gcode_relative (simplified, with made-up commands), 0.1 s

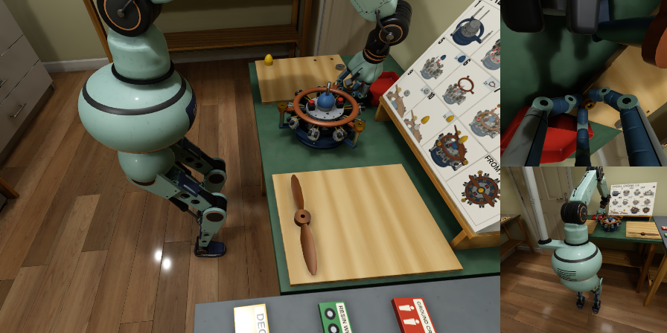R 559 -7 824, -8 34 -94, -20 92 35, 16, tips 0 -10 143, 18 6 144, -18 8 145. Base. Camera 204 -758 1342, 2 67 -74, 100 -8 -4

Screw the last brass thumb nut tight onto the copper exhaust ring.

G91 G1 X0.0 Y0.0 Z0.0 A0.0 B0.0 C0.0 S1.0
M100 (middle) 1.1 0.2 -1.0
